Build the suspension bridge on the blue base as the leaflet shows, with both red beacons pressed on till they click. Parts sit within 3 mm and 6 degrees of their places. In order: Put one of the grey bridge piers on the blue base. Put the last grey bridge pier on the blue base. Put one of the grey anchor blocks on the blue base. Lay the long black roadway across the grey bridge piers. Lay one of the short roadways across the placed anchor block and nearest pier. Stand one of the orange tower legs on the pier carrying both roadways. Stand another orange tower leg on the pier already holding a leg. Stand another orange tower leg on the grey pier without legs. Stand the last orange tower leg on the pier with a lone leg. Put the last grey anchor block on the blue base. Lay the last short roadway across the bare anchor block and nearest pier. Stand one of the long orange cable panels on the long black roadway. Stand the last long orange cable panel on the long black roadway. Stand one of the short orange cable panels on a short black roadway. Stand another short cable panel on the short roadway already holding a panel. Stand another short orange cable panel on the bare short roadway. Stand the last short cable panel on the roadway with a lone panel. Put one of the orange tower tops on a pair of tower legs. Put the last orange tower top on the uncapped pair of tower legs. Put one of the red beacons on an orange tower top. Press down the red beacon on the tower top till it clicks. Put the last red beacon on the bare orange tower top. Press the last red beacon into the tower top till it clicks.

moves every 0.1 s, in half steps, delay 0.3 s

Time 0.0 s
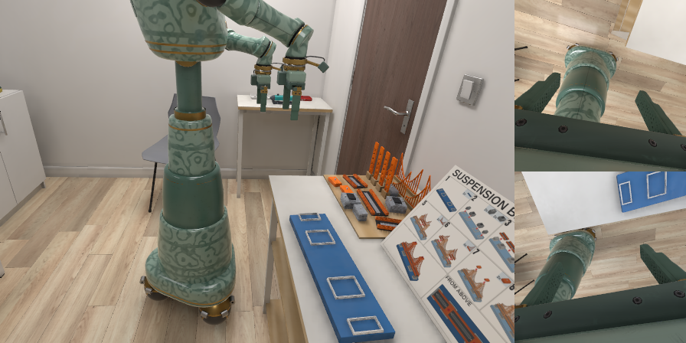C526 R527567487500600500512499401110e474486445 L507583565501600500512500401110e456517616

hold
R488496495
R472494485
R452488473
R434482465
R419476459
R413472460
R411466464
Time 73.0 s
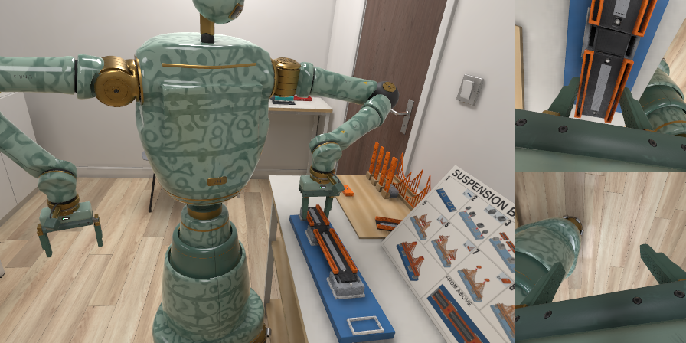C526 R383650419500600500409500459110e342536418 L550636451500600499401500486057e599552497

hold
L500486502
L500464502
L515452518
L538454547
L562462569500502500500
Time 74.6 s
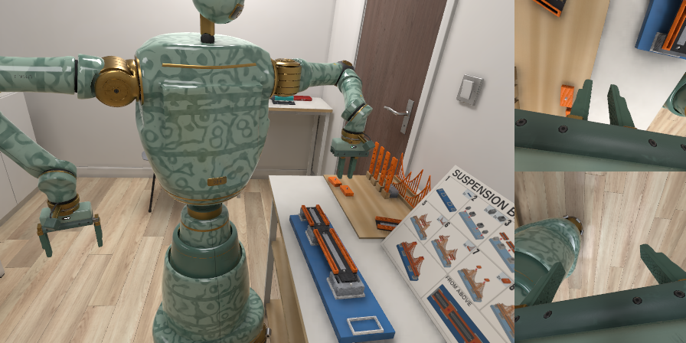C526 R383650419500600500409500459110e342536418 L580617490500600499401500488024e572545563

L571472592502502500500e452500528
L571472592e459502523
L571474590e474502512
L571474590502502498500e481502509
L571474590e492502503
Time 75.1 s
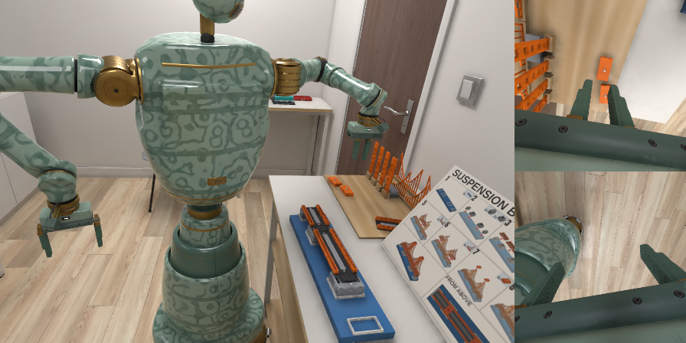C526 R383650419500600500409500459110e342536418 L598610514499600499400499490024e557546573

L569474588e500500500
L566476583e511504494
L553488564502502500500
L533508541
L517518520
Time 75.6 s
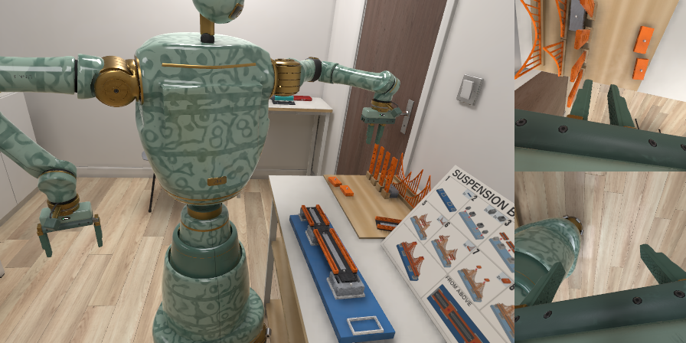C526 R383650419500600500409500459110e342536418 L618602539500600499400500491024e555546574

L507512507
hold
hold
L500516498
L500536498
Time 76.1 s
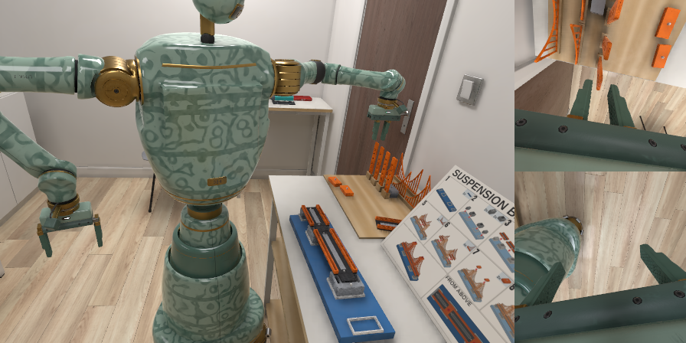C526 R383650419500600500409500459110e342536418 L623605545500600500400500492024e556548573

L500550498e498528498
L500554500e501532496
L500556502e497534496
L500556500e497532496
L500548500e500524498
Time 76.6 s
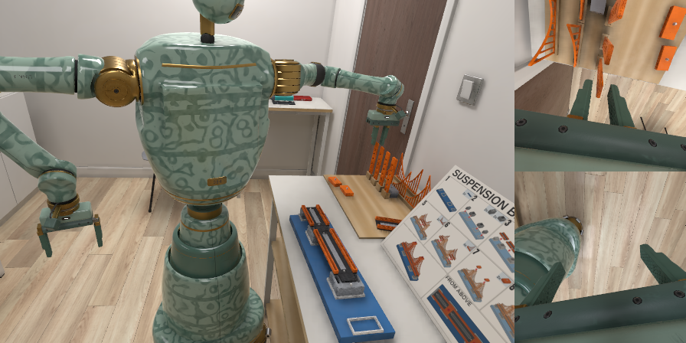C526 R383650419500600500409500459110e342536418 L623612544500600500400500492024e556553573

L500534500e497516496
L500518500e498512498
hold
hold
L500498500500500500483
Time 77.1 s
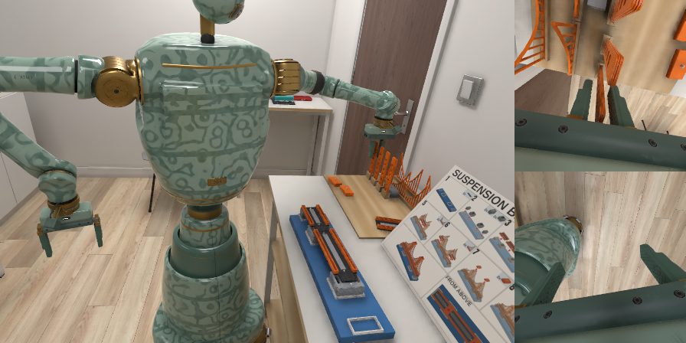C526 R383650419500600500409500459110e342536418 L623624544500600500400500492024e557559572

hold
hold
L500498500500500500497
hold
hold
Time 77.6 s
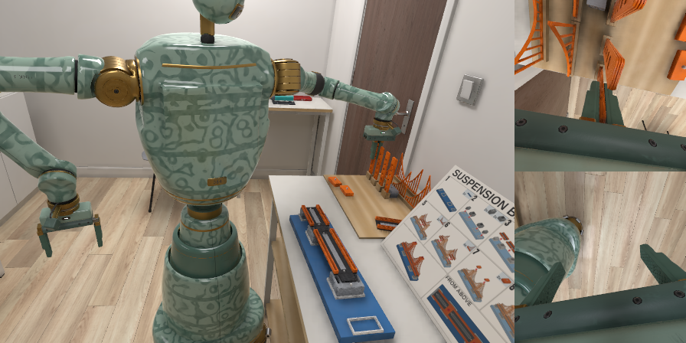C526 R383650419500600500409500459110e342536418 L623625544500600500400500492006e557559572

L500498500500500500507
L500486500
L500474500
L500468500
L500464500
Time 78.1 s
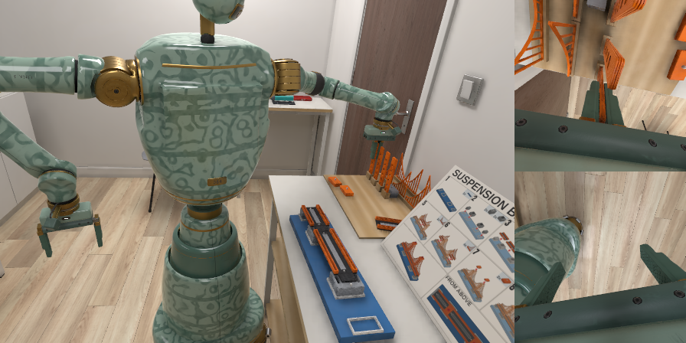C526 R383650419500600500409500459110e342536418 L623624544500600500400500492006e557558572

L500456500
L500452500e497480505
L500454500e500486502
L500464500e500482502
L500478500e498486502
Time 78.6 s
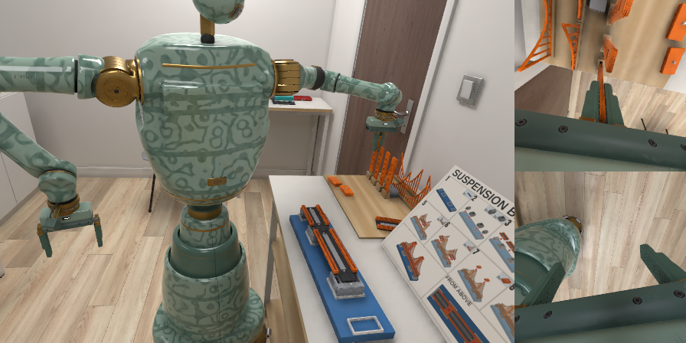C526 R383650419500600500409500459110e342536418 L623613544500600500400500492006e556552573

hold
hold
hold
L492484489
L481470473
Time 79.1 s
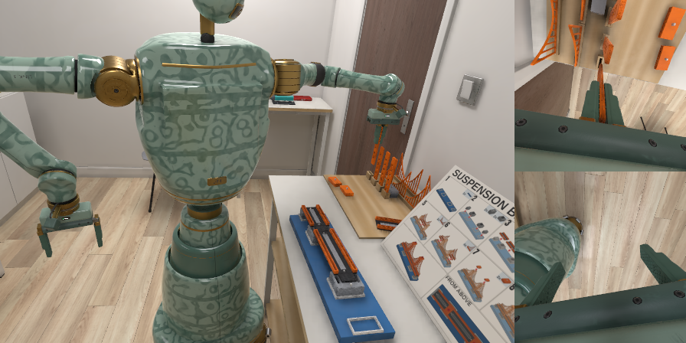C526 R383650419500600500409500459110e342536418 L623608544500600500400500492006e556550573

L463474445
L445486422500498500500e496480503
L437494409e500486500
L434494403498498500500e508484497
L432494402e520482489
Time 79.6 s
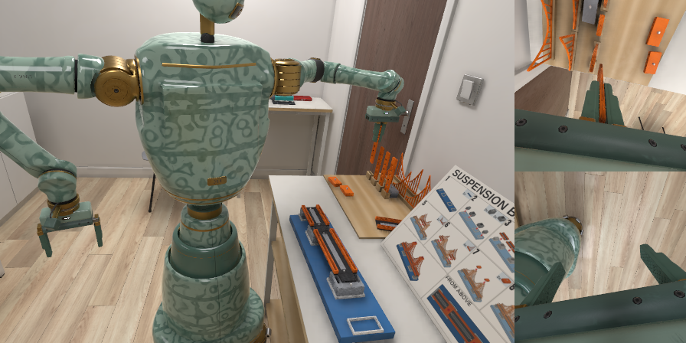C526 R383650419500600500409500459110e342536418 L616604534501600501400501492006e555545574

L430494402498498502500e528480485
L432496402e541482477
L432494402498498502500e551484467
L431494400e562486458
L432496402498498500500e568490446
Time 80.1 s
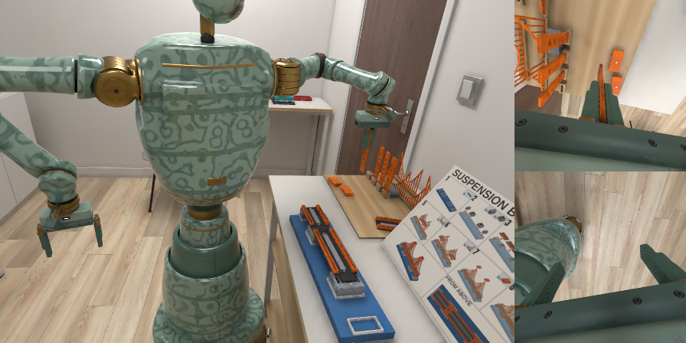C526 R383650419500600500409500459110e342536418 L598602509501600500401501490006e561541571

L435494399e578496431
L437494397498498500500e584502418
L440494394e587510397
L440494394500498502500e584518381
L435494395500498502500
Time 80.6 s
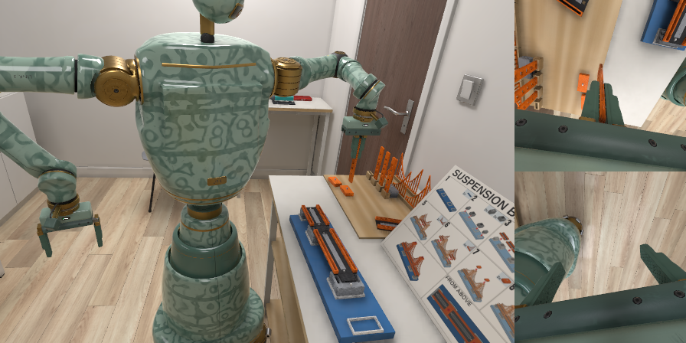C526 R383650419500600500409500459110e342536418 L581601483501600500401501488006e580538555

L427494400
L420494407498498500500
L421494411e530522356
L424494407498498500500
L433496408
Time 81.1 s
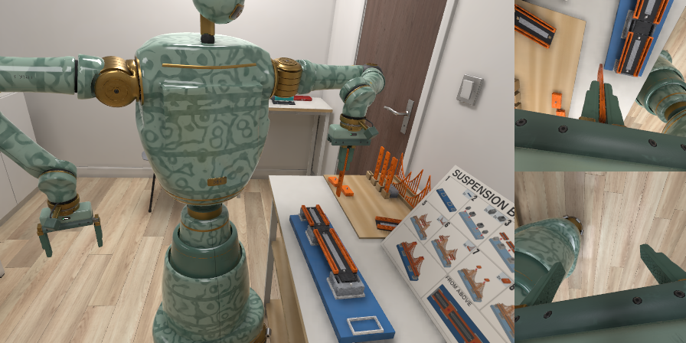C526 R383650419500600500409500459110e342536418 L563599458501600501401501487006e598545521

L443516422498498502500
L458536440
L479546467
L494542489498498500500
L502526502
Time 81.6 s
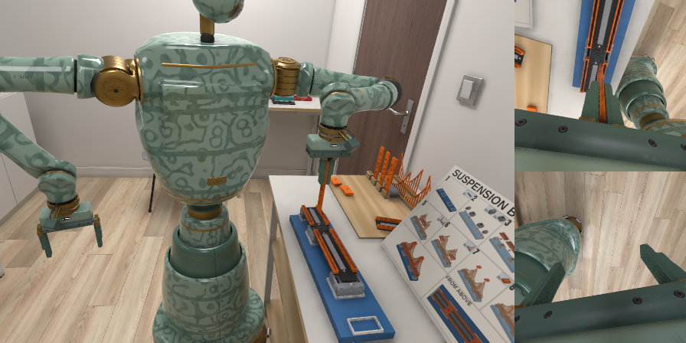C526 R383650419500600500409500459110e342536418 L547602436500600500401500486006e598550488

hold
L500500502
L500500500
hold
hold
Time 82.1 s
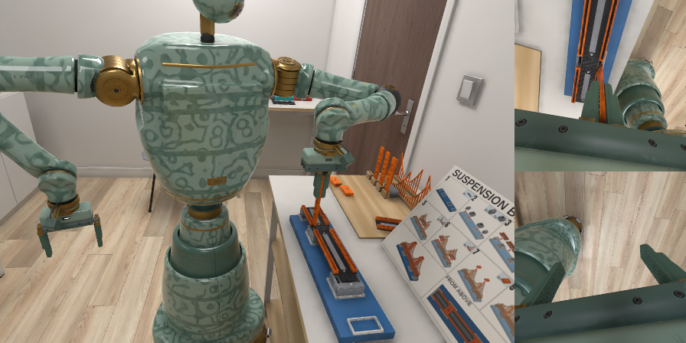C526 R383650419500600500409500459110e342536418 L546608435500600499401500485006e597553487

hold
L502504500
L502508500
L502510500
L500510500
L500512500
L500512500
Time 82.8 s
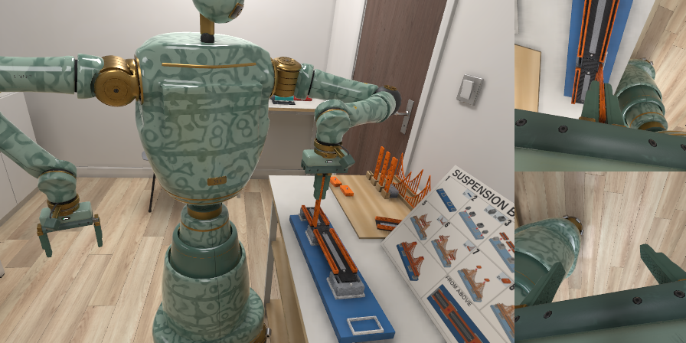C526 R383650419500600500409500459110e342536418 L547609435500600500401500485006e597554487

L500510500
L500510500
L500510502
L500510502
L500510500
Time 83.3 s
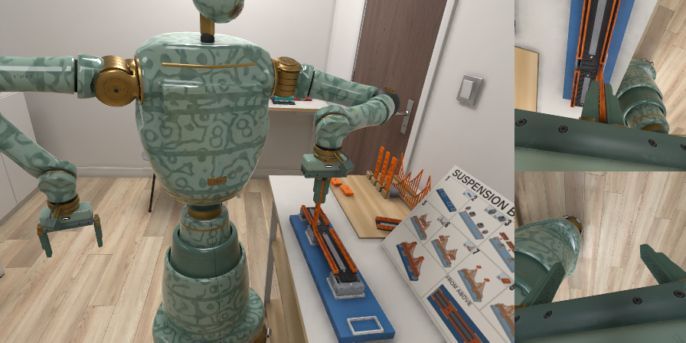C526 R383650419500600500409500459110e342536418 L547612435500600500401500485006e597556487

L500500500
hold
hold
hold
hold
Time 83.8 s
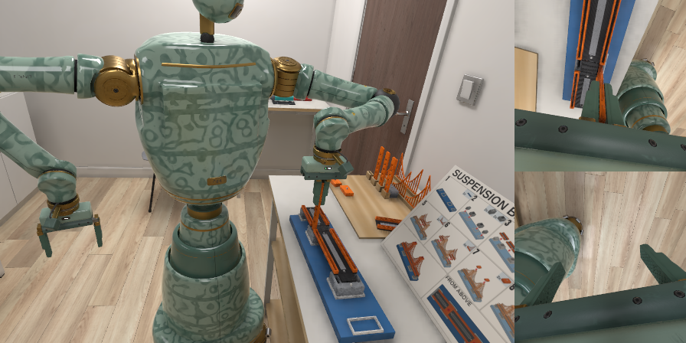C526 R383650419500600500409500459110e342536418 L547613435500600500401500485006e597556487

hold
hold
L498496502502500502500
L496494503
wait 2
L500502500
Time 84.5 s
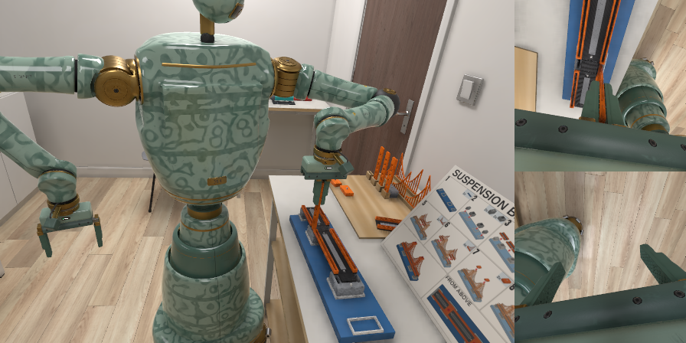C526 R383650419500600500409500459110e342536418 L546613435499600500401499485006e597556487

L500506500
L500510500
L500510500
L500510500
L500510500
L500510500
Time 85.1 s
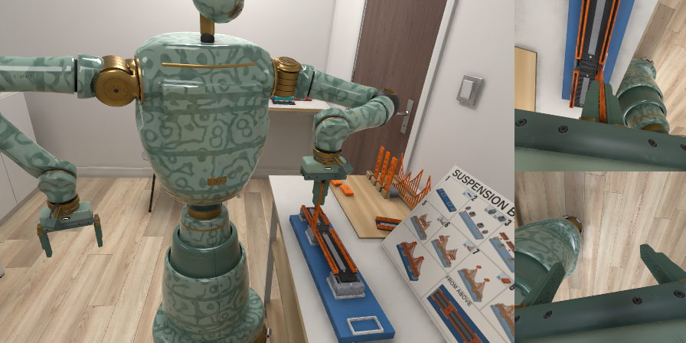C526 R383650419500600500409500459110e342536418 L546614435499600501401499485006e597557487

L500510500
L500510502
L500510502
L500510502
L498508500
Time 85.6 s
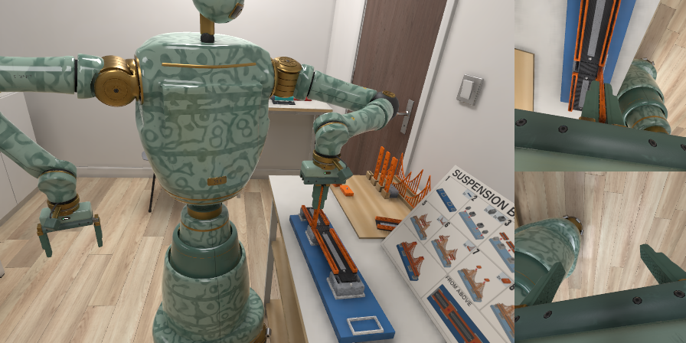C526 R383650419500600500409500459110e342536418 L546617435499600500401499485006e596558487

L498504500
hold
hold
L500502500500500500510
L500502500500500500508
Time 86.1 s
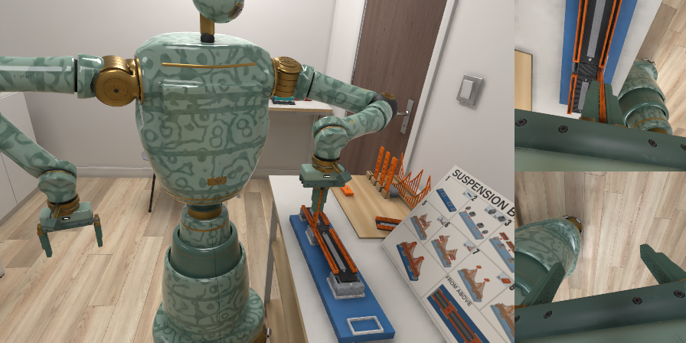C526 R383650419500600500409500459110e342536418 L546619435500600501401500485006e596559487

hold
hold
L500492502
L498472502
L498448500
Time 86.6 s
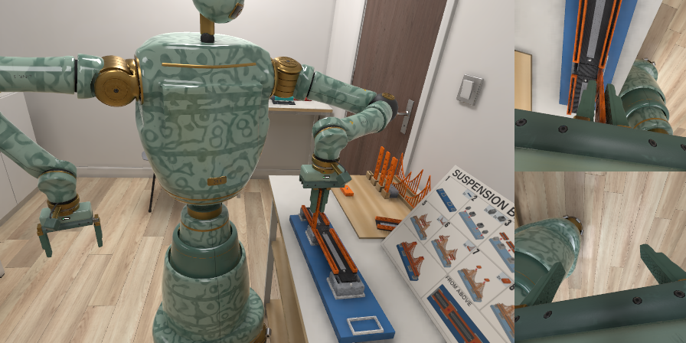C526 R383650419500600500409500459110e342536418 L546619435500600501401500485014e596559487

L500422498502500500500
L502404502
L515408518
L531426540
L551458565500502502500
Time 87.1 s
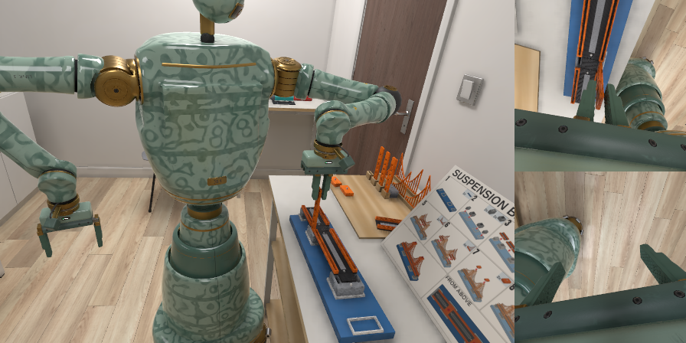C526 R383650419500600500409500459110e342536418 L547601435500600501401500485014e597551486

L566486583
L573500592500502500500
L574502594502502498510
L574502594502502498500
L571502592
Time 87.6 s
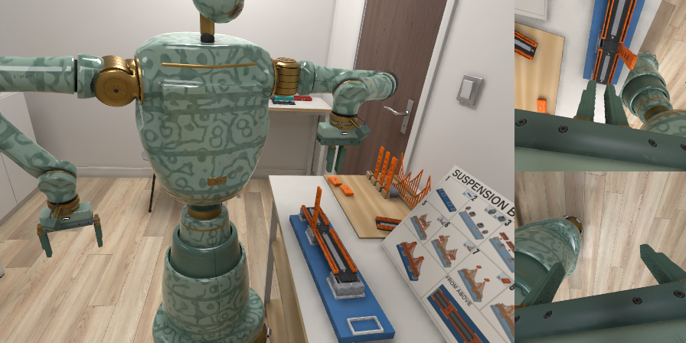C526 R384650419500600500409500459110e342536418 L560594451499600500401499486014e599544512

L574502594500502500500
L574502594
L574502594502502498500e431494602
L573502592
L573502592
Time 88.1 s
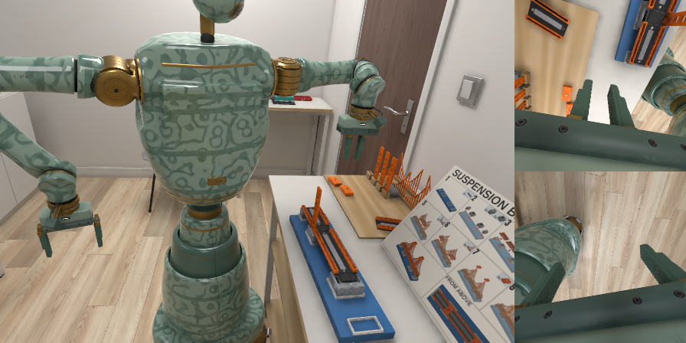C526 R383650419500600500409500459110e342536418 L579595475499600500401499488024e586539547

L571502592502502500500e440508556
L571502592e445516549
L573502592500502498500e451518538
L573502592502502498500e464514526
L573502592e473516519
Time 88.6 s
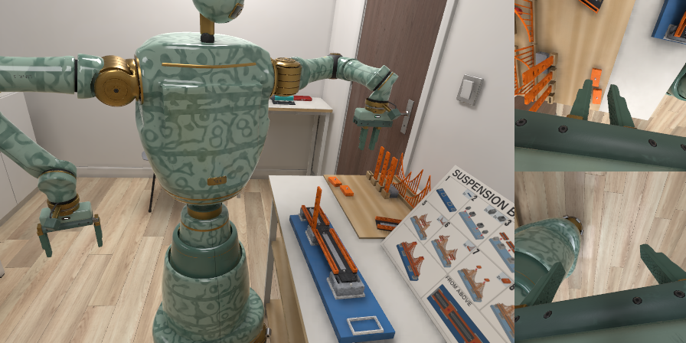C526 R383650419500600500409500459110e342536418 L597595499499600500401499489024e570541565

L573502592502502500500e482518511
L573504590e487518508
L566516583502502498500e492526503
L555526568e500530498
L535536541
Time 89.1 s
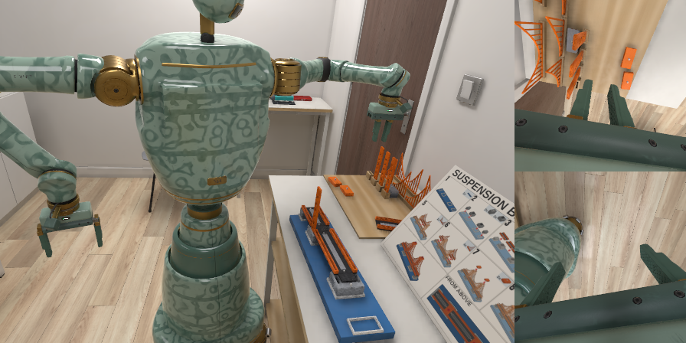C526 R383650419500600500409500459110e342536418 L616596522499600500400499491024e563546570

L517534516
L505522503
hold
hold
hold
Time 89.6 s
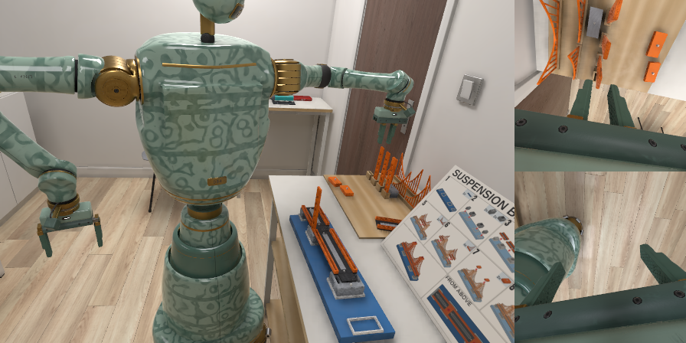C526 R383650419500600500409500459110e342536418 L624604532499600501400500492024e562551570

hold
L500518500498500500500
L500536500
L500550500e498528498
Re500500500 L500558500e497534496
L500560502e497534494
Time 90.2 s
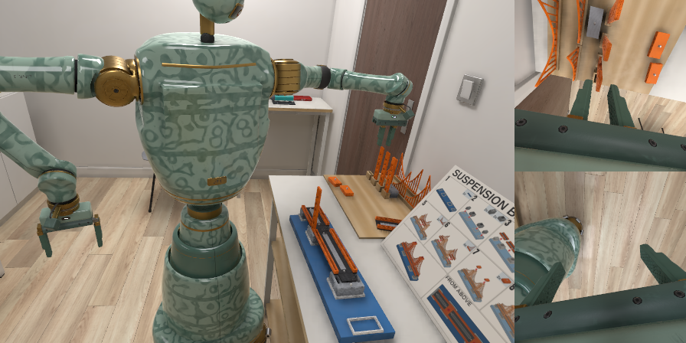C526 R383650419500600500409500459110e342536418 L624608532500600500400500492024e562553570

L498556502e499528494
L498548500e495524497
L498536500
L500520500
hold
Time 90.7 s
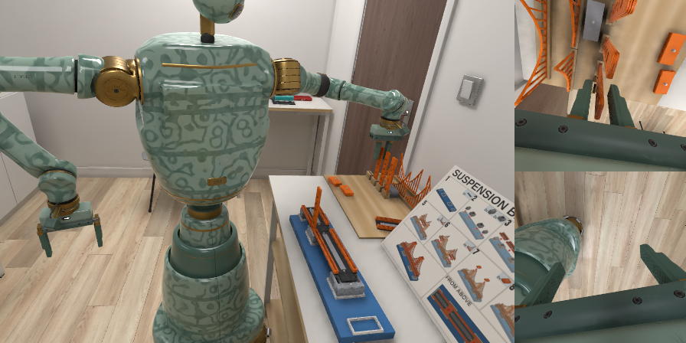C526 R383650419500600500409500459110e342536418 L624622532499600500400500492024e562561568

hold
L500498500500500500483
hold
hold
L498498500500500500497
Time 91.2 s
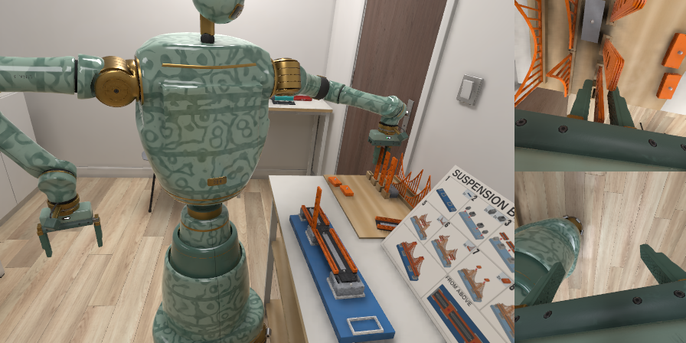C526 R383650419500600500409500459110e342536418 L624625532500600500400500492006e562562568

L498496500
L498486500
L500474500500500500507
L500466500
L500464500
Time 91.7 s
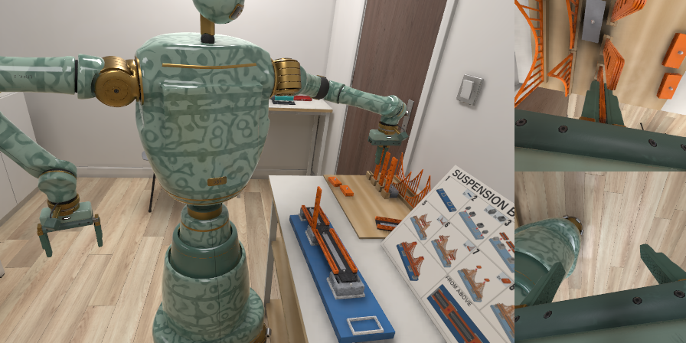C526 R383650419500600500409500459110e342536418 L624623532500600500400500492005e561561568

L500458498e504484501
L500452500e503482504
L500454500e503484504
L500464500
L500478500
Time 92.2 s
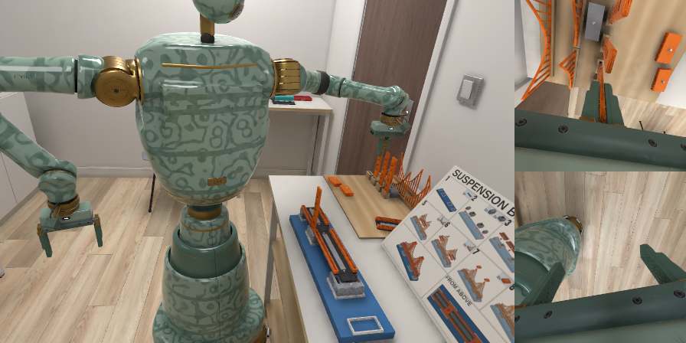C526 R383650419500600500409500459110e342536418 L624612532500600500400500492006e562556569

hold
hold
hold
L492484489
L484470474
L465474449
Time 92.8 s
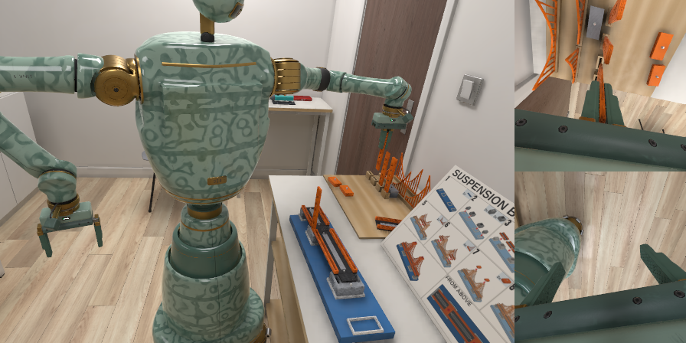C526 R383650419500600500409500459110e342536418 L624608532500600500400500492006e562554570

L450486425502500502500e513480494
L439494411502498502500e517482491
L436494405e524482486
L434494403500498502500e533482479
L434492405e542480471
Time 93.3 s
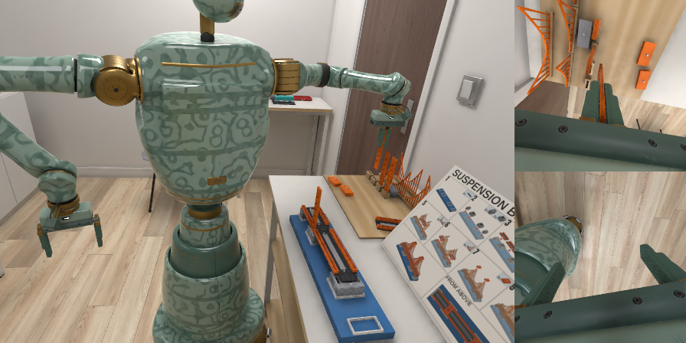C526 R383650419500600500409500459110e342536418 L616604520500600502400501491006e564549569

L434494403e550484460
L436492403500498502500e559484448
L436494403e563488437
L436492405e563490427
L434494403500498502500e566496417
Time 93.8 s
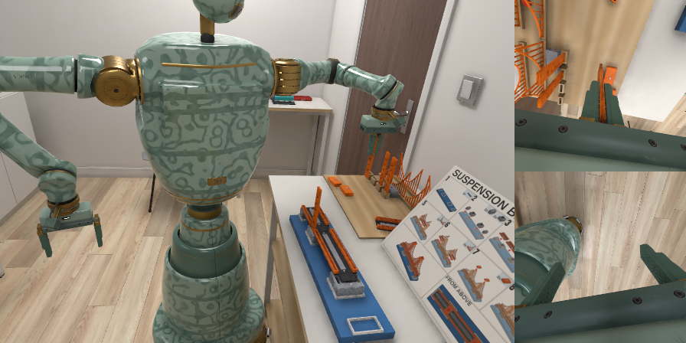C526 R383650419500600500409500459110e342536418 L599602495500600503400500490006e576544560

L434492405
L434494405
L434492403500500502500
L436492403500498502500
L436492403500498502500
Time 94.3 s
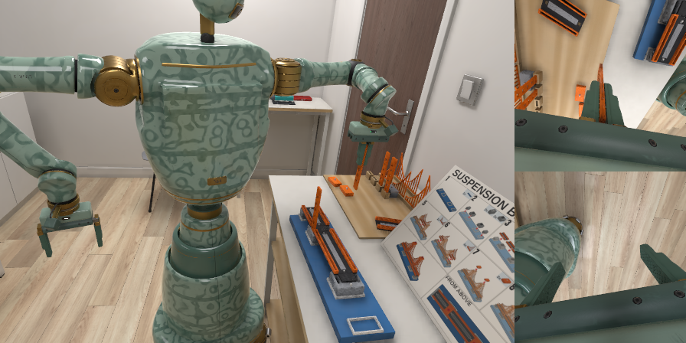C526 R383650419500600500409500459110e342536418 L582600471499600504401500488006e592543537

L436492403
L436496407e510496375
L447516423500498500500
L463536445
L481546471
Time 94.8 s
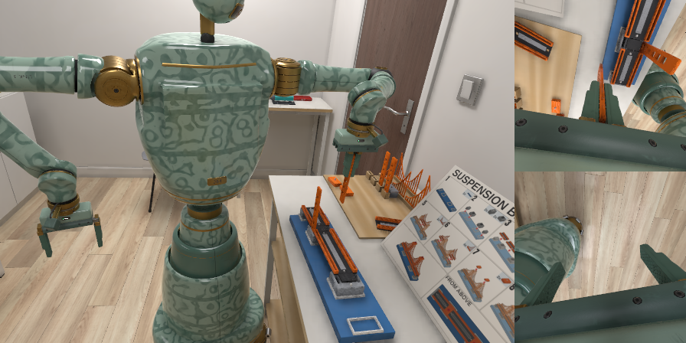C526 R383650419500600500409500459110e342536418 L565599446498600505401499488006e600544504

L494540491
L502524500
L502508502
hold
hold
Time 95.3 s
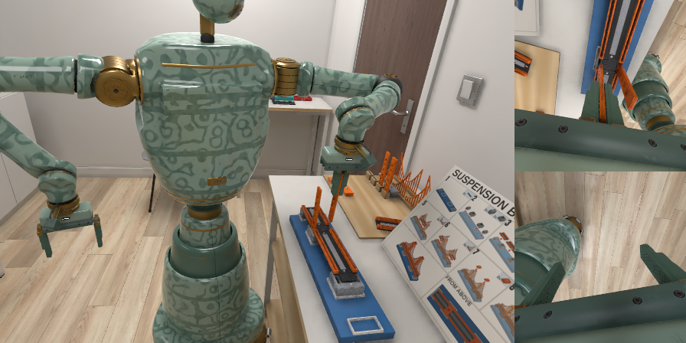C526 R383650419500600500409500459110e342536418 L558607436498600506401499487006e599547493

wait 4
L500500502498500500500
L501504506494498499500
L501506508491496497500
L499508506
L498508502498500498500
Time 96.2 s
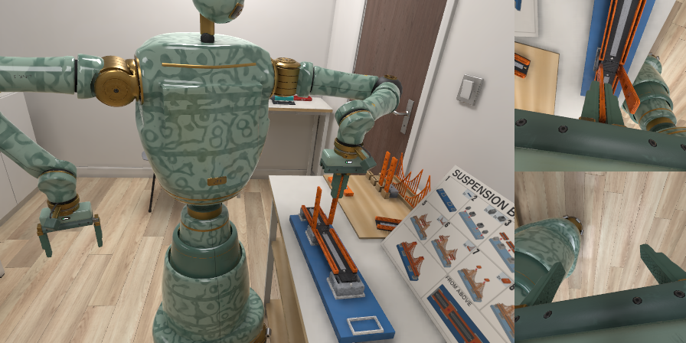C526 R383650419500600500409500459110e342536418 L558608436498600504401499487006e599548495

L500508500
L500508500
L500508500
L500510500
L500510500
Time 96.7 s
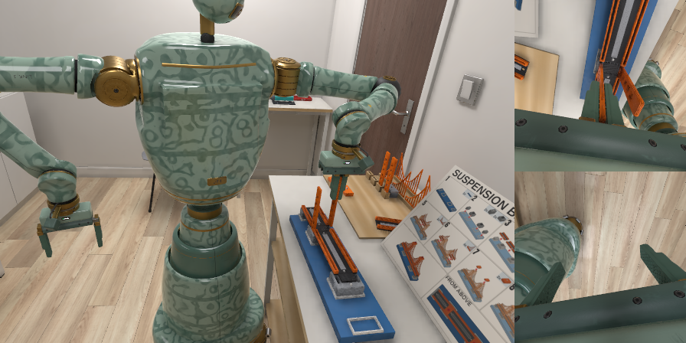C526 R383650419500600500409500459110e342536418 L558610437500600501401500485006e599549496

L500508500
L500508500
L500508502
L500508502
L498510502
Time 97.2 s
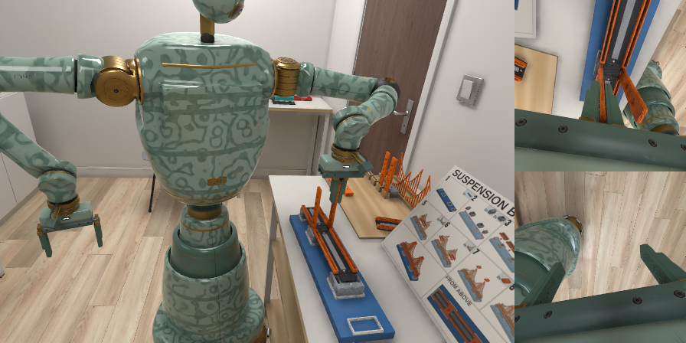C526 R383650419500600500409500459110e342536418 L558613437500600501401500485006e599550496

L500512500
L500510500
L500508500
L500510500
L500510500
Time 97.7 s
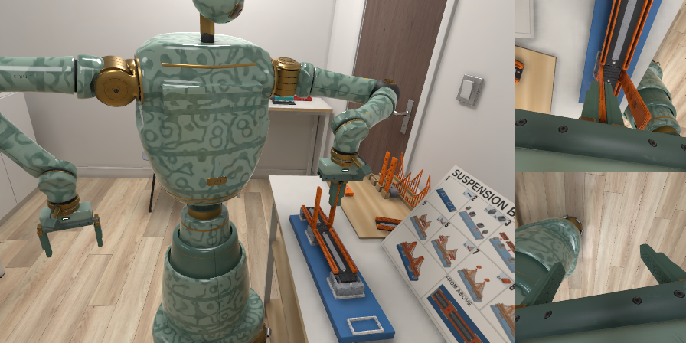C526 R383650419500600500409500459110e342536418 L558615437500600501401500485006e599551496

L500510502
L500510502
L500510500
hold
L500500500
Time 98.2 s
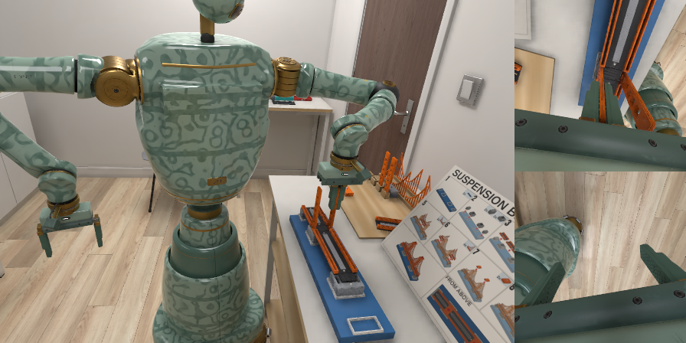C526 R383650419500600500409500459110e342536418 L558618437500600501401500485006e599552496

hold
hold
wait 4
L500500500500500500510
L500500500500500500508
hold
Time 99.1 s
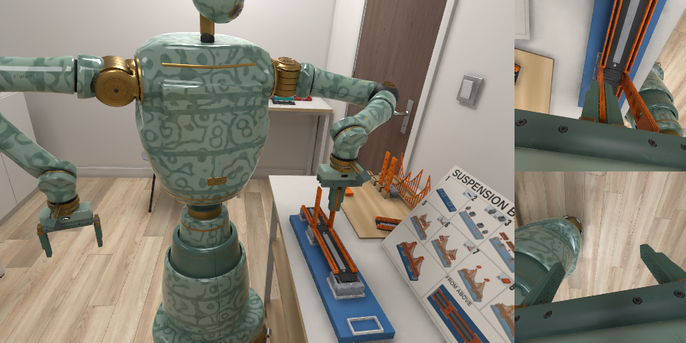C526 R383650419500600500409500459110e342536418 L558619437500600501401500485006e599553496

L498484500
L498460500
L500430500
L500404502
L508394511
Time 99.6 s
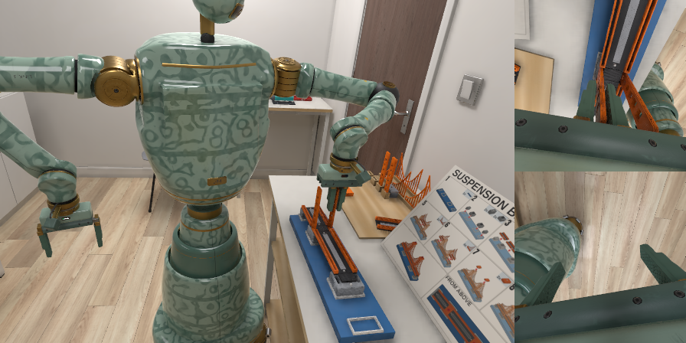C526 R383650419500600500409500459110e342536418 L558617437500600501401500485014e599551496

L520398525
L538428551
L559472576500502500510
L574502594
L578512597
